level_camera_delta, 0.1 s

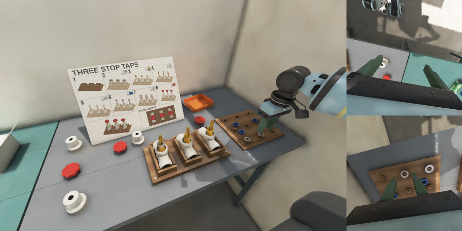R 373 387 410, 0 100 0, -93 0 -37, 42. L -320 252 12, 0 100 0, -93 0 -37, 110. Base. Camera 1248, 0 62 78, 100 0 0

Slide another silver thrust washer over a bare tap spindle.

R500506499500500500500 B500500500
